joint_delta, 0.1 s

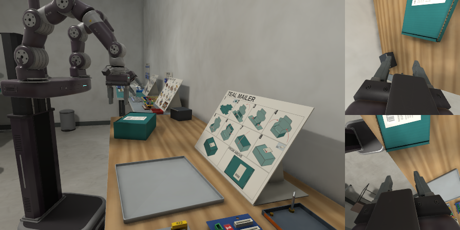R joints -1 20 33 85 -1 42 -90, 468 -182 201, 0 -2 -100, 100 4 -1, 60. L joints 7 -1 45 122 -18 -27 -77, 436 203 211, 65 -6 -76, -76 -3 -65, 60. Torso joints 783. Base. Camera 841 -1049 355, -14 96 -22, 99 15 3

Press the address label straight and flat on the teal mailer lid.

done
